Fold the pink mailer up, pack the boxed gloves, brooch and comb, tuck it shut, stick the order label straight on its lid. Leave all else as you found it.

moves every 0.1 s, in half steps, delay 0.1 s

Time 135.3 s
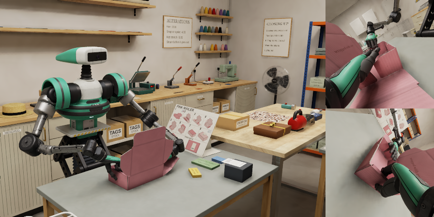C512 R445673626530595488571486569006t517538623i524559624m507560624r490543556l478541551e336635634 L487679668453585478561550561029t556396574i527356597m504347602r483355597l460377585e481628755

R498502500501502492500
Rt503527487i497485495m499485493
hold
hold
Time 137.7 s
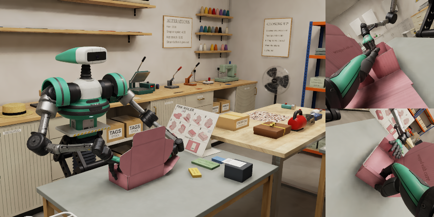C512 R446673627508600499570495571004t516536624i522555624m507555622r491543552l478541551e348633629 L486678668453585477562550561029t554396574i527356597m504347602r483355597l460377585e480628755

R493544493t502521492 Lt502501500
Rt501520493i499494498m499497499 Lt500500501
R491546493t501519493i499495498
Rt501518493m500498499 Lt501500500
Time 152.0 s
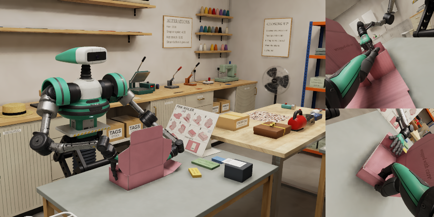C512 R447673627498600493572506569005t515535624i523555624m507555623r490543553l477541551e352632628 L487681671452585477562551560028t555395573i527356597m504347602r483355597l460378586e479629756

hold
L498518502500500500500t503503502
L496518502t507504503
hold
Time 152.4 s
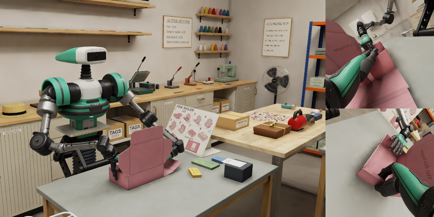C512 R447673627498600493572506569005t515535624i523555624m507555623r490543553l477541551e352632628 L487681671453585477562551560027t550394573i527356597m504347602r483355597l460377585e479629756

hold
Lt504503503
L496520502502500500500t502503503
L496520502502500502500t503503503
L496520502504500502500l500501501
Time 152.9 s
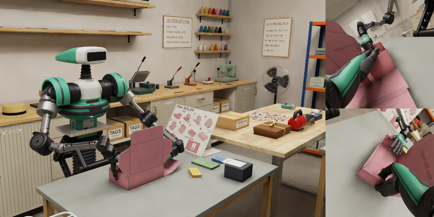C512 R447673627498600493572506569005t515535624i523555624m507555623r490543553l477541551e352632628 L487681671452585477562551560029t554396574i527356597m504347602r483355597l460377585e479629756

L496520504504500502500t502502502
L496520504504500502500t502502502
Lt501502502
Lt501501502
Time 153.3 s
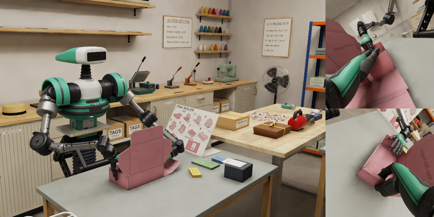C512 R447673627498600493572506569005t515535624i523555624m507555623r490543553l477541551e352632628 L487680671452585479561550561030t555396575i527356597m504347602r483355597l460377585e479629756

Lt503502502
Lt502501501
R496528496t501513496i500496499m499497499r500500502 Lt502502502
Rt500502500i500499500m500499500r500500501 Lt503502501
R496524496t500499500i500501500m500501500
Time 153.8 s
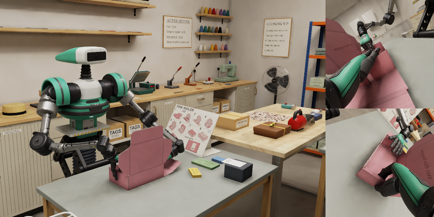C512 R447673627498600494572506569005t515535624i523555624m506555623r490543553l477541551e353631628 L487680671452585479562550561030t556396575i527356597m504347602r483355597l460377585e479629756

Rt500499500i500502500m500502500r500500501 Lt502502501
R494520497t500499499i500502500m500503500r500500501 L496520502
R494518497i500502500 Lt501501502
R494516497i499500500 Lt503502502
